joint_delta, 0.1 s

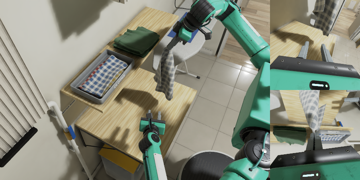R joints 112 26 -69 104 -88 101 62, 536 -40 482, 45 15 -88, -31 95 0, 2. L joints 91 74 -103 127 138 -18 -61, 500 163 225, 32 -88 -34, -94 -34 -1, 38. Torso joints 670. Base. Camera 285 716 1110, 32 -55 -77, -87 -50 -1

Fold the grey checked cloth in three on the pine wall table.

R500500500500500500500502 B500500500
